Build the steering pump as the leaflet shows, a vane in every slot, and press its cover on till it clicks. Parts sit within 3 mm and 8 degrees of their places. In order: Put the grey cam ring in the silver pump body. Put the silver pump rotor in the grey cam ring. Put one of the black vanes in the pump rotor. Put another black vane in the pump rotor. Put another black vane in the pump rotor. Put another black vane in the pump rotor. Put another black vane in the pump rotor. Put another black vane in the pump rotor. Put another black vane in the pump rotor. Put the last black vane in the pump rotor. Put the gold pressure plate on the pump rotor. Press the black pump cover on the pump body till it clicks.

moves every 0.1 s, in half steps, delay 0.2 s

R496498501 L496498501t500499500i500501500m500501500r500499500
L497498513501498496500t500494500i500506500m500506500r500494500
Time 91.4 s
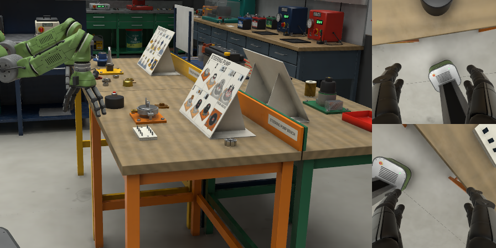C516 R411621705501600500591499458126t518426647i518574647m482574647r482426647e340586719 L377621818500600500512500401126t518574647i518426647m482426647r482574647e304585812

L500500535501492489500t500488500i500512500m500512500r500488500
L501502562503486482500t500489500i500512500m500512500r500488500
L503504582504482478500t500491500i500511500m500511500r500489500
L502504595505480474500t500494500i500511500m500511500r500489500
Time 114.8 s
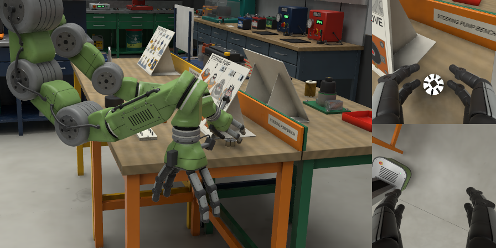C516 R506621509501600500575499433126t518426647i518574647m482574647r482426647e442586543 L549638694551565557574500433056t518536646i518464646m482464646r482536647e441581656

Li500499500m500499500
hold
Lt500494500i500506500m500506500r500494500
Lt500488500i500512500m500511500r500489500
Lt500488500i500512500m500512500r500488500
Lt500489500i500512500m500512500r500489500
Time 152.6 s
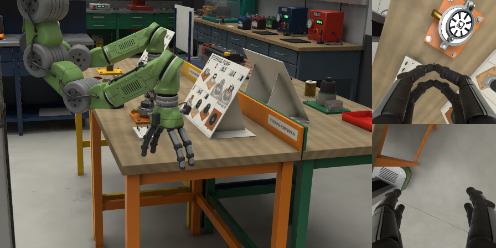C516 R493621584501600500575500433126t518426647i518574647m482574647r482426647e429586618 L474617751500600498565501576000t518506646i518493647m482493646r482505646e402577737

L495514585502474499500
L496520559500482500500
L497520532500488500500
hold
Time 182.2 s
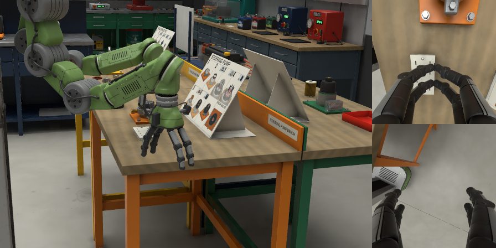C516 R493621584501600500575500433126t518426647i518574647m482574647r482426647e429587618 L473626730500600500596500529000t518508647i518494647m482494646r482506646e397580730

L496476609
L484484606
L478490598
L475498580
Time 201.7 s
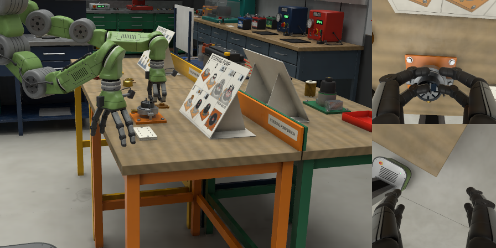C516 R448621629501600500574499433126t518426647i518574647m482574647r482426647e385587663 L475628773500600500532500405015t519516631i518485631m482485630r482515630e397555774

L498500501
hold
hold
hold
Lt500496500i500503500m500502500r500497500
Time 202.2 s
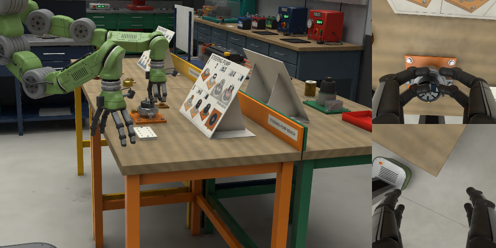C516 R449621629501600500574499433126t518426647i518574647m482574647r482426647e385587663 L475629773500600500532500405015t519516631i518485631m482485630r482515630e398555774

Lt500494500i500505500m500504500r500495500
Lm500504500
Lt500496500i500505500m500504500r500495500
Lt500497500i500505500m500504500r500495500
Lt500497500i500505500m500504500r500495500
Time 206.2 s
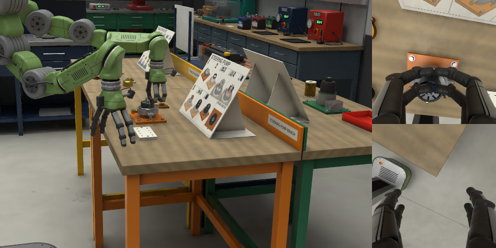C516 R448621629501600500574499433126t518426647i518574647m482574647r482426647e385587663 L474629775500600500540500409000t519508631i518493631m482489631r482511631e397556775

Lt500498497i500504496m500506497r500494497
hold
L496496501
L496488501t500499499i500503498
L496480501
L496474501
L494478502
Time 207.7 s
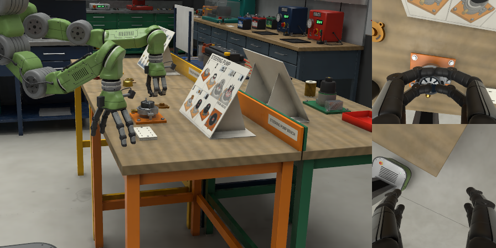C516 R449621629501600500574500433126t518426647i518574647m482574647r482426647e385587663 L474622775505600502540500409000t519507629i518494629m482489631r482511631e394557774

L489490497515504465500
L489490497515502465500
L491490496515502465500
L491490496515504465500
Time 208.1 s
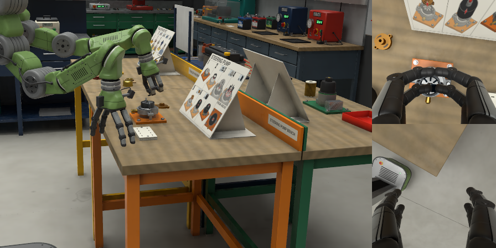C516 R448621628501600500574500433126t518426647i518574647m482574647r482426647e385587663 L473619774532594513538500408000t519507629i518494629m482489631r482511631e377572771

L491492496515504465500
L488492495514502463500
L488492495514502463500
L488494495512504463500
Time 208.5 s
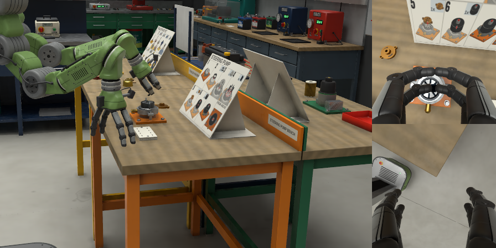C516 R449621629501600500574500433126t518426647i518574647m482574647r482426647e385587663 L472617773554581521536500407000t519507629i518494629m482489631r482510631e363582770

L488496495512504463500
L489496497512502463500
L488494495514502463500
L490494494512504463500
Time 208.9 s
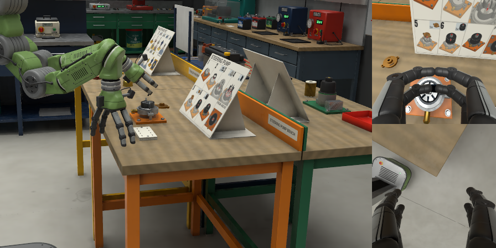C516 R448621629501600500574500433126t518426647i518574647m482574647r482426647e385587663 L471615772571565525534499406000t519507629i518494629m482489631r482510631e353588770

L490494493513506465500
L488496495512504463500
L488498495512504463500
L488502495512504461500
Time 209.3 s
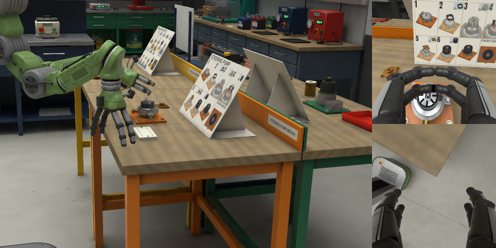C516 R448621629501600500574500433126t518426647i518574647m482574647r482426647e385587663 L470613771585544528532499405000t519507629i518494629m482489631r482510631e343594770

L488504495512502461500
L489508497512502461500
L491510496511502464500
L495518497509502473500
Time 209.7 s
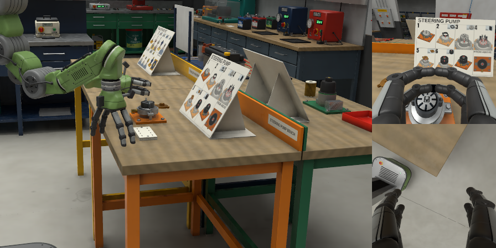C516 R448621629501600500574499433126t518426647i518574647m482574647r482426647e385587663 L468613770594517529530499405000t519507629i518494629m482489630r482510631e335599772

L497522497506502484500
L496516501502502493500
Lt500498499i500504498
hold
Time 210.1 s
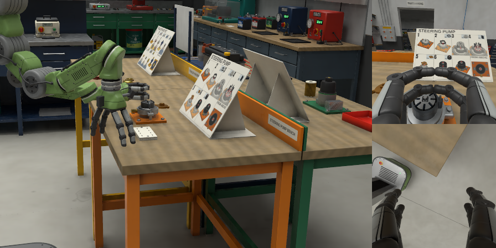C516 R449621629501600500574499433126t518426647i518574647m482574647r482426647e385587663 L467616769596500528528499404000t519507629i518494629m482493629r482507629e334602772

hold
L498498501m500502499
Lr500498499
hold
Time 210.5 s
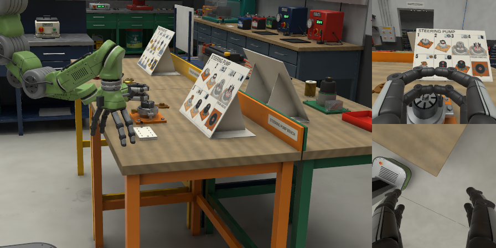C516 R448621629501600500574499433126t518426647i518574647m482574647r482426647e385587663 L467616769596500528528499404000t519507629i518495629m482493629r482506629e334602772

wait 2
Lt500500502i500501501m500500502r500500502
Lt500513512i500487513m500486513r500514513
Lt500537520i500460521m500461521r500540521
Lt499558515i500442516m500444516r500556516
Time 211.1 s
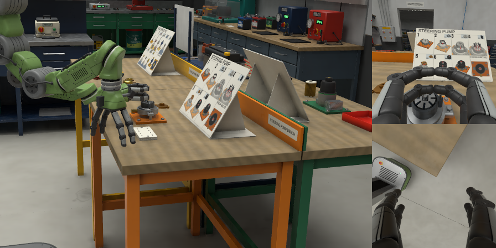C516 R448621629501600500574499433126t518426647i518574647m482574647r482426647e385587663 L467616769596500528528499404000t519508631i518494631m482492630r482507630e334602772

Lt499549505i500446504m500448505r500552505
hold
Lt500513497i500484496m500485496r500515496
Lm500495498
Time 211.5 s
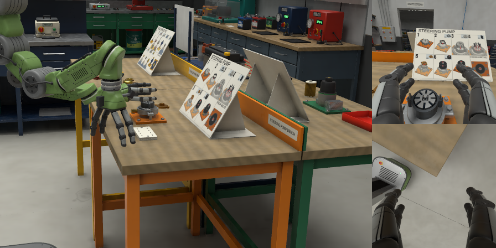C516 R448621629501600500574499433126t518426647i518574647m482574647r482426647e385587663 L467616769596500528528499404114t518566649i518436649m482435649r482565649e334602772

Lt500503499
Lr500501500
L499492502499498502500t500489500i500506500m500506500r500494500
L499480502496496507500t500487500i500512500m500512500r500488500
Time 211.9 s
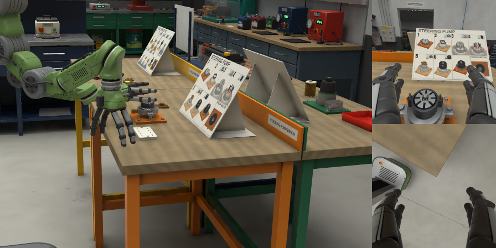C516 R448621629501600500574499433126t518426647i518574647m482574647r482426647e385587663 L467616769596500528528499404126t518574647i518426646m482426646r482574646e334602772

L498474501494494516500t500489500i500512500m500512500r500488500
L497478497491494526500t500493500i500511500m500511500r500489500
L496486495488492532500t500495500i500511500m500511500r500488500
L496492495489492534500t500495500i500512500m500512500r500488500
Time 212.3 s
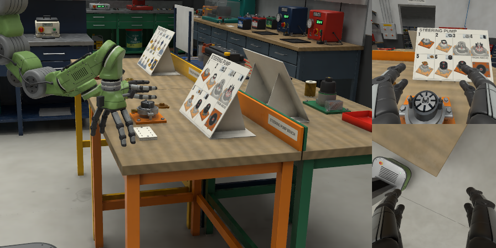C516 R448621629501600500574499433126t518426647i518574647m482574647r482426647e385587663 L468613769595509531531499405107t518561647i518438647m482439647r482562647e334600771

L496494495487492535500t500495500i500511500m500511500r500489500
L496494495487492535500t500494500i500511500m500512500r500488500
L494492493486490531500t500493500i500512500m500512500r500488500
L491492490489486526500t500492500i500512500m500512500r500488500
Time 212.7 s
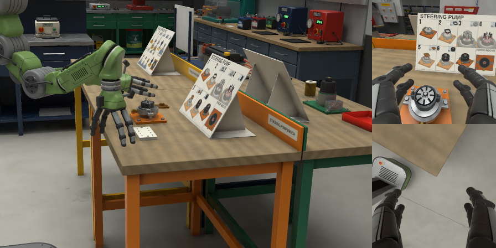C516 R448621629501600500574500433126t518426647i518574647m482574647r482426647e385587663 L467612768588533534537499407087t518554647i518451647m482452647r482548647e339596770

L483494484491478519500t500491500i500512500m500512500r500488500
L473494477494470510500t500491500i500512500m500512500r500488500
L467496472501466502500t500491500i500512500m500512500r500488500
L467496472505466495500t500489500i500512500m500512500r500488500
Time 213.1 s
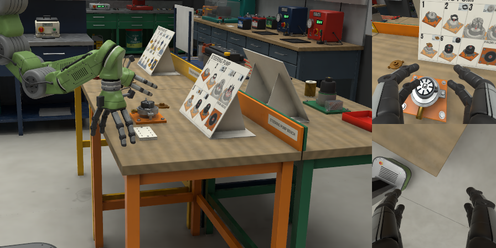C516 R448621629501600500574499433126t518426647i518574647m482574647r482426647e385587663 L464612765576550541548499412063t518544647i518465647m482466647r482534647e346593766

L473498477509470487500t500488500i500513500m500513500r500487500
L476498480515478481500t500487500i500506500m500506500r500494500
L479500483521482478500t500487500i500506500m500506500r500494500
L479502483525484476500t500490499i500502499m500502499r500498499
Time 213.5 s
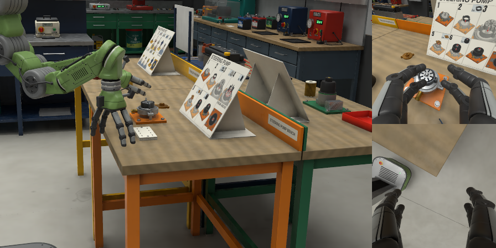C516 R448621628501600500574499433126t518426647i518574647m482574647r482426647e385587663 L458611760568544559566499425035t518530647i518480647m482481647r482519647e348592761

L484500486519486480500t500497499i500509498m500508498r500492498
Lt500497500i500502500m500501500r500499500
L496498501503498497500t500498500i500501500m500501500r500499500
Lt500494498i500504498m500505498r500495498
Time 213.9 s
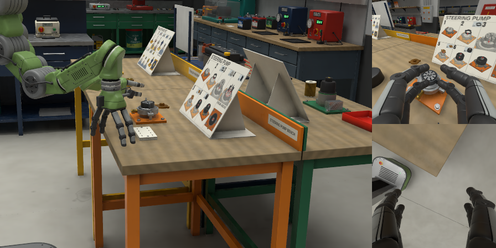C516 R448621629501600500574499433126t518426647i518574647m482574647r482426647e385587663 L455611757566525570573499432018t518520646i518486646m482486646r482514646e349593757

Lt500497500i500499500m500499500r500501500
L498498501t500498499i500503499m500503499r500497499 B503497500
Lt500502501i500498501m500498501r500502501 B512489500
Lt500500501i500498501m500497501r500503501 B524477500
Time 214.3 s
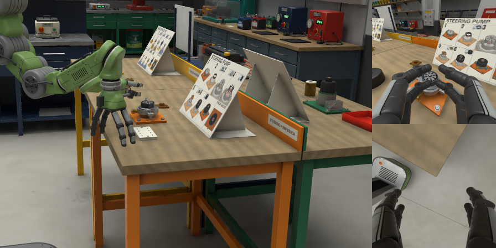C516 R448621629501600500574499433126t518426647i518574647m482574647r482426647e385587663 L455611758566524571573499432012t518515646i518487645m482488645r482512645e350593757

Lt500500501i500497501 B533467500
B536463501
B534466501
B526475500
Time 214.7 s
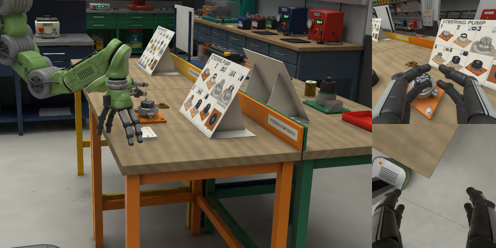C516 R460620623502600500574499433126t518426647i518574647m482574647r482426647e400587655 L466610752567524570573499431014t518516647i518485646m482485646r482515646e365593749

B514487500
hold
hold
hold
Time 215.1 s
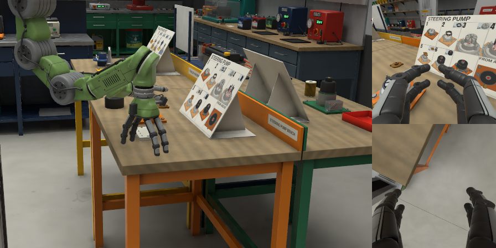C516 R474623615500600501574500433126t518426647i518574647m482574647r482426647e408587651 L481612744566525571573500432015t518516647i518485646m482485646r482515646e372593745

hold
hold
hold
hold
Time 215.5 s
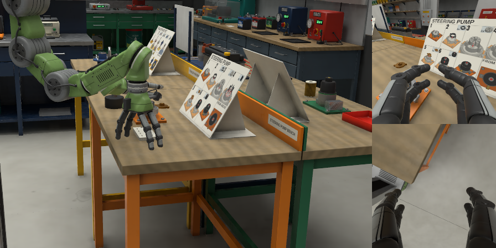C516 R470620618502600500575499433126t518426647i518574647m482574647r482426647e408587651 L476610747566524571573499432015t518516647i518485646m482485646r482515646e373593745

hold
hold
hold
R498498501 L488506501490494509500
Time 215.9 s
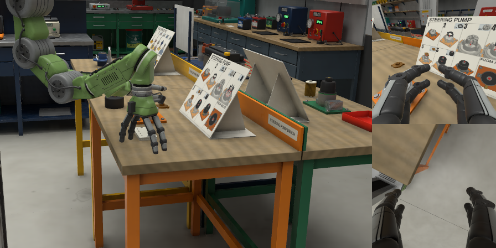C516 R473621616501600500575500433126t518426647i518574647m482574647r482426647e408587651 L479611745566524571573500432015t518516647i518485646m482485646r482515646e373593745

L480514502480488518500
L474516503475484522500
L468518505474482520500
L455524502479478514500
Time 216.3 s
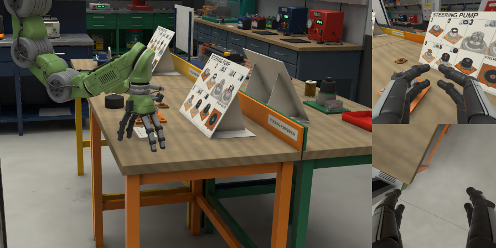C516 R472621617501600500575500433126t518426647i518574647m482574647r482426647e409587651 L475613746560535571577499436015t518516647i518485646m482485646r482515646e374591745

L440532502484472511500
L436536502488470508500
L440534500486470508500
L449534502482472509500
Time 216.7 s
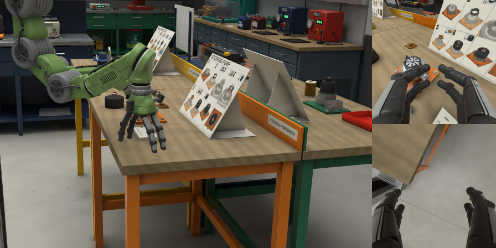C516 R472621617501600500575499433126t518426647i518574647m482574647r482426647e408587651 L465619746544551574586499449015t518516647i518485646m482485646r482515646e374590744

L455530502484476509500
L457530502499476502500
L456530498515478496500
L463532496523482493500
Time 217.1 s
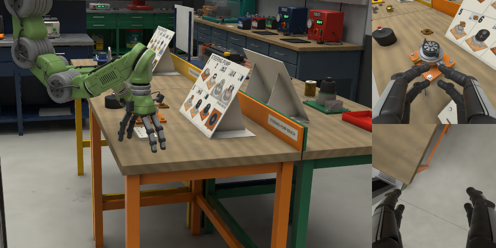C516 R472621617501600500575500433126t518426647i518574647m482574647r482426647e409587651 L455626746528560575594499466015t518516647i518485646m482485646r482515646e374590743

L474530495521486494500
L485520498
L492508500504496499500
hold
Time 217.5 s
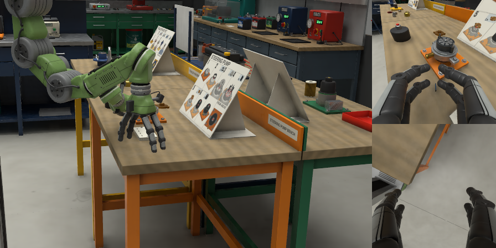C516 R472621617501600500575499433126t518426647i518574647m482574647r482426647e408587651 L448633746520548585597500477015t518516647i518485646m482485646r482515646e376590740

hold
hold
hold
L499500498
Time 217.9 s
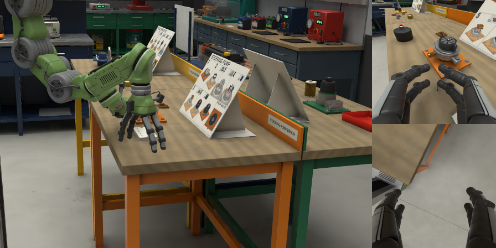C516 R472621617501600500575499433126t518426647i518574647m482574647r482426647e408587651 L448633746520547586598500478015t518516647i518485646m482485646r482515646e376589739

L501502498
hold
hold
hold
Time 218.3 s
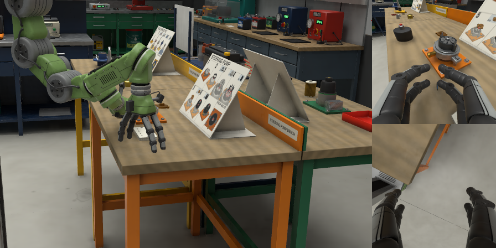C516 R472621617501600500575500433126t518426647i518574647m482574647r482426647e409587651 L448634745519547586598500478015t518516647i518485646m482485646r482515646e377589739

L502504501
L507510502
L509514502500498500500
L508516500
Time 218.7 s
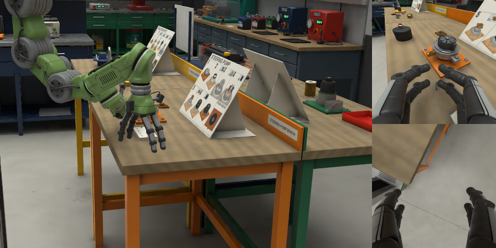C516 R472621617501600500575499433126t518426647i518574647m482574647r482426647e408587651 L449635745520547586598500478015t518516647i518485646m482485646r482515646e378589738

L504516499500500500500
L498518501
L496516501
L498514501
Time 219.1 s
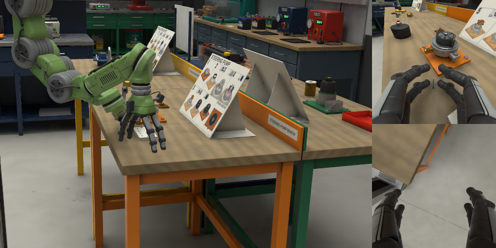C516 R472621617501600500575499433126t518426647i518574647m482574647r482426647e409587651 L451638745518547586598500479015t518516647i518485646m482485646r482515646e380589737

L498508501
hold
hold
L498502501
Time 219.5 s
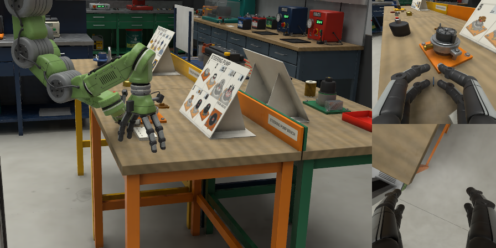C516 R472621617501600500575499433126t518426647i518574647m482574647r482426647e408587651 L451640745519547586598500479015t518516647i518485646m482485646r482515646e380589737

L496504501
hold
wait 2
L496502501t500495500i500504500m500504500r500496500
L496500501
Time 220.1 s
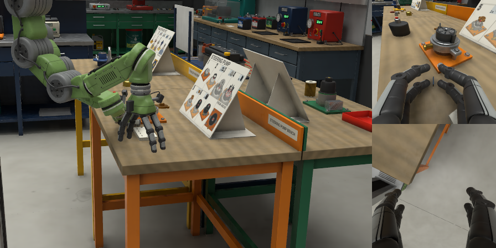C516 R472621617501600500575499433126t518426647i518574647m482574647r482426647e409587651 L451640745519547586598500478015t518516647i518485646m482485646r482515646e380589737

Lt500495500i500504500m500505500r500495500
Lt500495500i500505500m500505500r500495500
Lt500495500m500505500r500495500
Lt500495500i500505500m500506500r500495500
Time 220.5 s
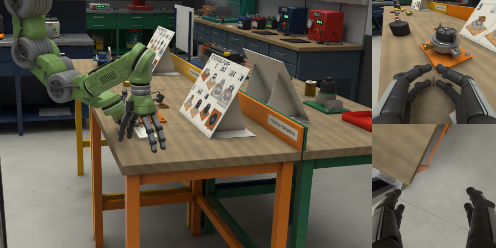C516 R472621617501600500575499433126t518426647i518574647m482574647r482426647e409587651 L451640745519547586598500479005t518509647i518489646m482487647r482511647e380589737

L499500502i500505500m500506499r500495500
Lt500498500m500507499
Lt500497498i500504498m500505498r500496498
Lt500494497i500508496m500509496r500492496
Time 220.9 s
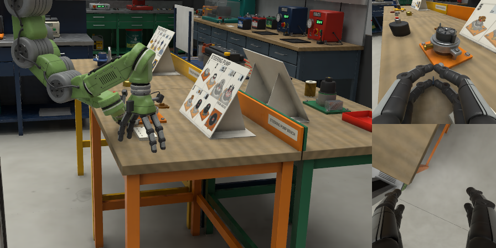C516 R472621617501600500575499433126t518426647i518574647m482574647r482426647e409587651 L451640745519547586598500479000t518506647i518493647m482491647r482507647e380589737

Lt500493497
L496494501t500494497m500509496
L496486501
L498478501
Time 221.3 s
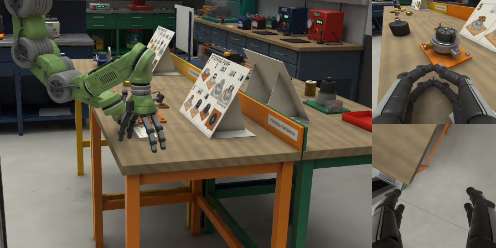C516 R472621617501600500575499433126t518426647i518574647m482574647r482426647e409587651 L451640745519547586598500479000t518505647i518493647m482492647r482506646e380589737

L497474503498498501500
L499474504484488502500
L501478510466478505500
L501480512455470504500
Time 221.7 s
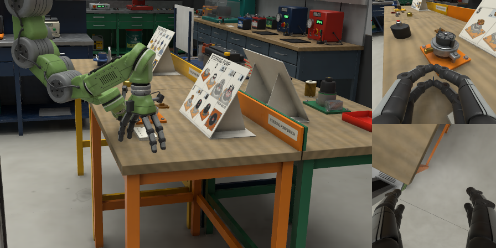C516 R472621617501600500575499433126t518426647i518574647m482574647r482426647e408587651 L450636745516551584598500481000t518505646i518493647m482492647r482506646e380588738

L499484513453468503500
L497486513454468500500
L497488511454470499500
L495490512453470495500
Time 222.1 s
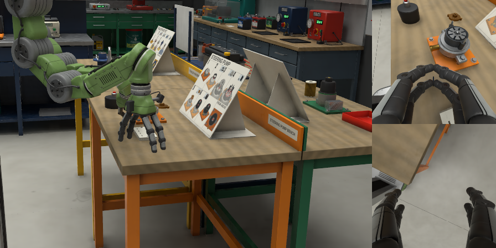C516 R472621617501600500575500433126t518426647i518574647m482574647r482426647e409587651 L451633747498576565600500503000t518505646i518493647m482492647r482506646e383586743

Re502502499 L495488512452468493500e498490538
L494490514454468490500
L495490512455466488500
L493490510461460486500
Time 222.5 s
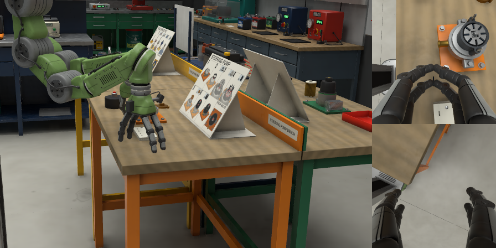C516 R472621617501600500575500433126t518426647i518574647m482574647r482426647e408587651 L450632748492593535597499525000t518505646i518493647m482492647r482506646e382585751

L494484510467452486500
L492482508476444488500
L493480506483440490500
L497478505492438494500
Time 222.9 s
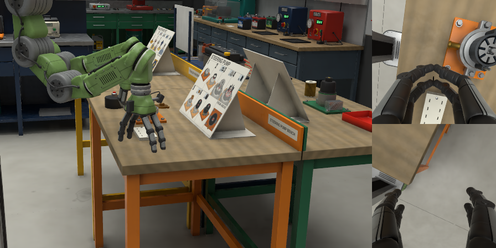C516 R472621617501600500575500433126t518426647i518574647m482574647r482426647e408587651 L449629749494599509583500555000t518505646i518493647m482492647r482506646e379588757

L500480506498436499500
L502478508500434500500
L502480508500434500500
L504480507500434500500
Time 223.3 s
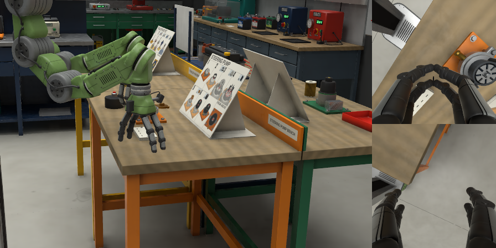C516 R472621617501600500575500433126t518426647i518574647m482574647r482426647e409587651 L449625750494600503550500587000t518505646i518493647m482492647r482506646e380586758

L505482509500434500500
L507482509500434500500
L511484509500434500500
L513484511499434502500
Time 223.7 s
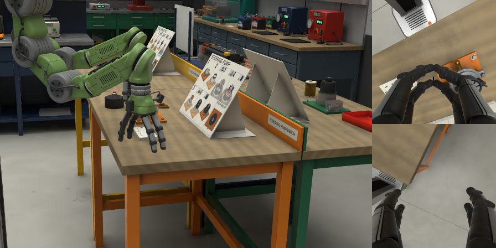C516 R472621617501600500575499433126t518426647i518574647m482574647r482426647e408587651 L451621751494600500505500600000t518505646i518493647m482492647r482506646e381582759

L513486511497436505500
L513488511499438502500
L513490511503440495500
L512494511509440487500
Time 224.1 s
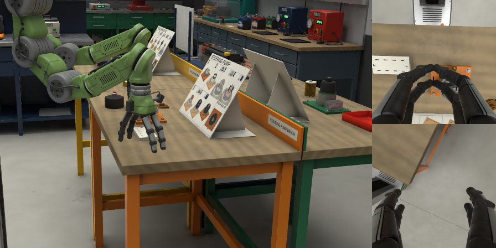C516 R472621617501600500575499433126t518426647i518574647m482574647r482426647e408587651 L453619753492600496465501594000t518505646i518493647m482492647r482506646e384579760

L512494511514440482500
L513494509518442482500
L513496511520442484500
L515496510521442486500
